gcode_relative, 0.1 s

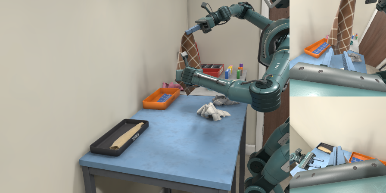R 494 17 407, 75 55 -36, 59 -81 1, 2. L 455 177 230, 30 -94 -17, -95 -30 -1, 32. Base. Camera 124 1398 499, 40 -87 -28, -92 -40 -7

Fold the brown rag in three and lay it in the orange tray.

T1 G91 G1 X0.1 Y0.4 Z0.2 A0.2 B-0.3 C-2.7 S0.0
T2 G91 G1 X2.4 Y-2.4 Z-0.4 A0.5 B0.3 C1.7 S31.8
